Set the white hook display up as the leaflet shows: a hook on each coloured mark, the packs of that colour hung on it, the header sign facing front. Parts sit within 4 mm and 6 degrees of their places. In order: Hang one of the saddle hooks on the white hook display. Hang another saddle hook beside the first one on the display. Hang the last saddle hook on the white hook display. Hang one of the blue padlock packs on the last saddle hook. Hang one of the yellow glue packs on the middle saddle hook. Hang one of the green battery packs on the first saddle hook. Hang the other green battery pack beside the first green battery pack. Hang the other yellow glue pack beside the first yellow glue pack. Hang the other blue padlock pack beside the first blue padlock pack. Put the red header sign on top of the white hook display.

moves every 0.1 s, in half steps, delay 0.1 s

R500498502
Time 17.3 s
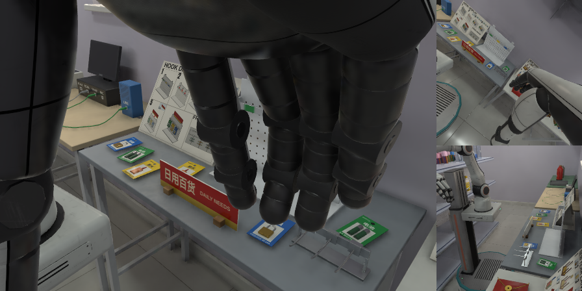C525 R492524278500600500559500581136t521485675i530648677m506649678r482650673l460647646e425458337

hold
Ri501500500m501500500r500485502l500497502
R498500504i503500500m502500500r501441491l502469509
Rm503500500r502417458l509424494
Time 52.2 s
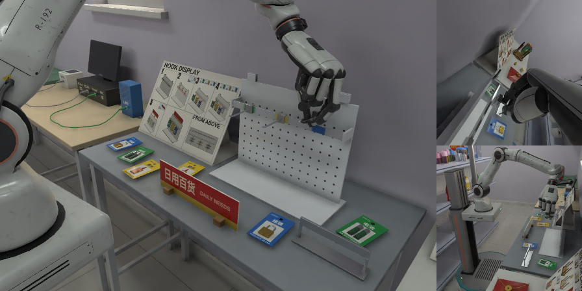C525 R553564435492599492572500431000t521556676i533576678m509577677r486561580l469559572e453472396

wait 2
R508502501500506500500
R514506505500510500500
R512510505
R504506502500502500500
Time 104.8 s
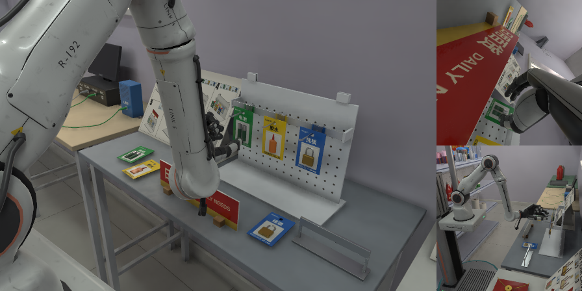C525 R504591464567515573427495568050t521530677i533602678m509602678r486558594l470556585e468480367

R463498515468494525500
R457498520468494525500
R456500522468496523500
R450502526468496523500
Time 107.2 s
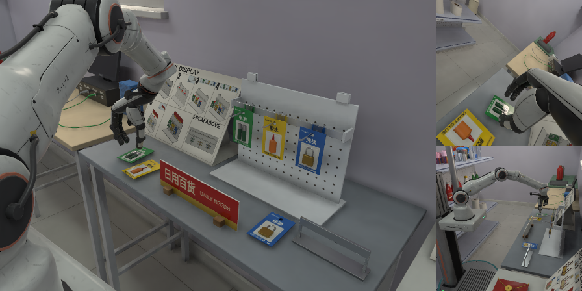C525 R426615504501600500416501555050t521530677i533602678m509602678r486558594l470556585e444509396

R502500498502500502500
hold
hold
hold
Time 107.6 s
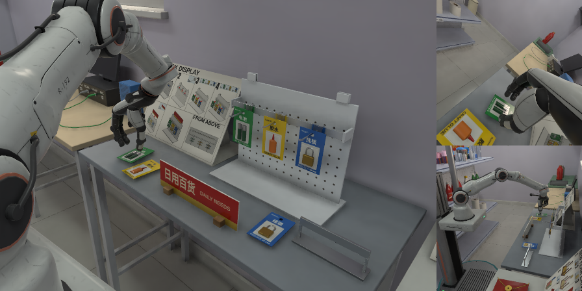C525 R426615504500600500416500555050t521530677i533602678m509602678r486558594l470556585e444509396

R500502498
R500506498
R500516500
R500524500
R500526498
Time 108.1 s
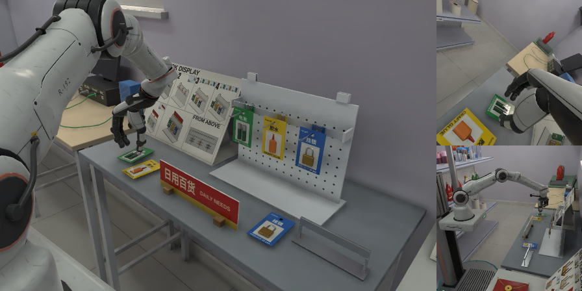C525 R426618505500600500416500555050t521530677i533602678m509602678r486558594l470556585e444512397

R500518498500500500500
R500510498
hold
hold
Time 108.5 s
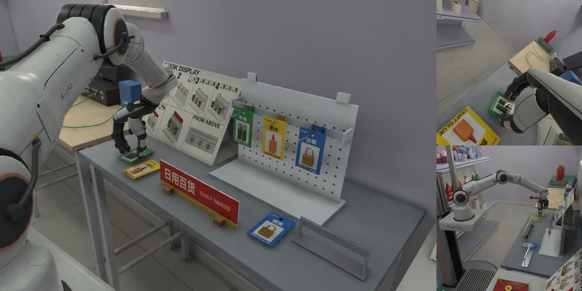C525 R426623505500600500416500555050t521530677i533602678m509602678r486558594l470556585e444514398

Rt500503500i500498500m500498500
Rt500506500i500496500m500496500
Rm500496500
Rt500505500i500496500m500496500
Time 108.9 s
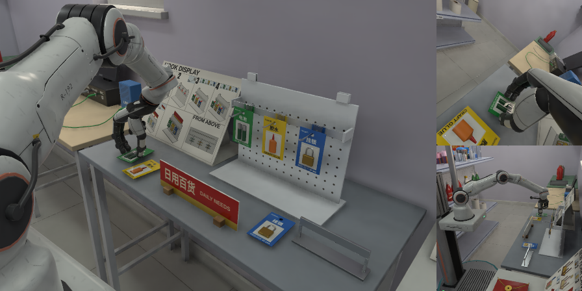C525 R426622505500600500416500555043t521535677i533599678m509599678r486558594l470556585e444514398

Rt500499500i500501500m500496500
Rt500505499i500498500m500498500r500500499l500500499
Rt500507498m500499499r500500497l500500497
Rt500508499i500497500m500498499r500500496l500500496
R500496498m500497499r500500496l500500496
Rt500505499i500497499
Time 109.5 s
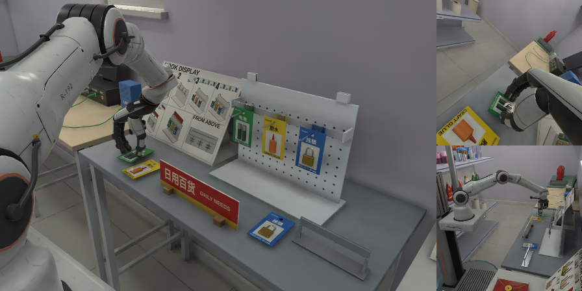C525 R426622505500600500416500555038t521538676i534598678m509597677r486557590l470556581e444514398

Ri500496499m500497499r499501498
Rt500504500i500498500m500498500l501501499
R500498496t500503500
Rt500504499i500499500m500498500r500500499
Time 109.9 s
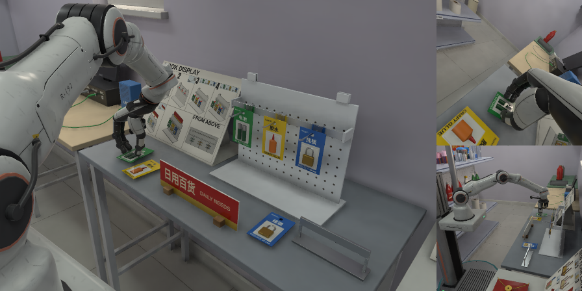C525 R426622505501600500416500555032t521541676i534595678m509595677r486558588l470557579e444513397

Rt501506499i500497500m500497500l500500499
R500498498i499496499m500496499r500501498l500500498
Rt501506499r500501498
Rt501507498i500497499r500501497l501501498
Rm500495499
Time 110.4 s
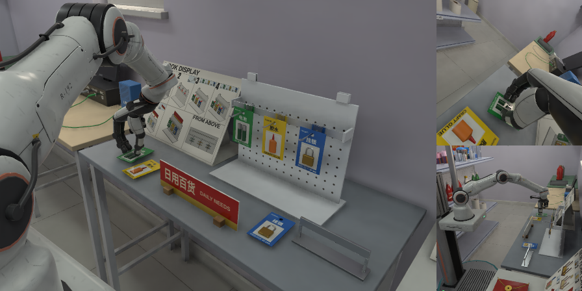C525 R425621505500600500416500555027t522544676i533591677m509594678r486559585l470558577e444514397

R502496498t501508498i500498500r500501498l500501498
Rt501509498i499497500m499494498r500501498
Rt501510497i499497499r500501498l500500498
Rt501511497m500493497r500501498
Rt502512497i500496499m500493497r499501498l501501498
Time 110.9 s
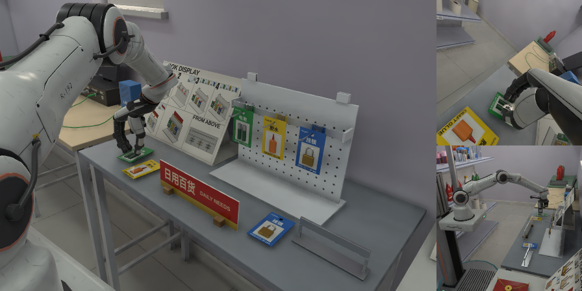C525 R426621505500600500416500555027t521544676i533591677m509594678r486560582l469558574e444514397

Rr499501498
R500494496l500501499
R500480496502500498500
R501462494506500496500
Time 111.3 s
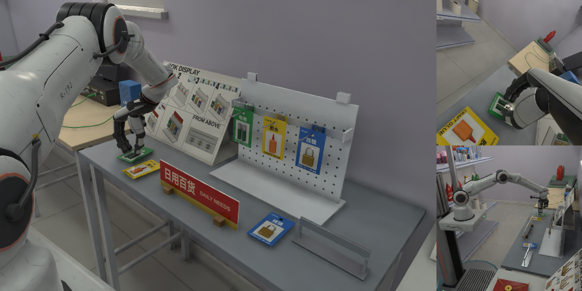C525 R426620505501600500416501555027t521544676i533591677m509594678r485561580l469559573e444512397

R509448485513502491500
R520444472521502484500
R535444459526502480500
R548446448528504478500
